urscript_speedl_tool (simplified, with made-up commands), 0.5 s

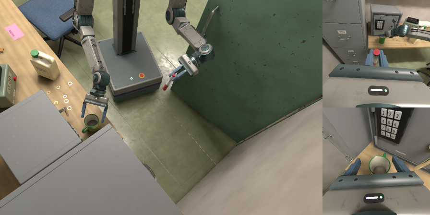R -161 1243 448, -17 53 -83, -98 0 20, 94. L 226 1054 619, -77 39 -51, -55 0 83, 16. Camera 2057, 15 91 39, 99 -16 0

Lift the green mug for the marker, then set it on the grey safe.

right: speedl(in_tool([-0.074, 0.017, 0.056, 0.00, 0.00, 0.00]), a=5)
right: rq_move(36)
left: speedl(in_tool([0.000, 0.000, 0.000, 0.00, 0.00, 0.00]), a=5)
left: rq_move(232)
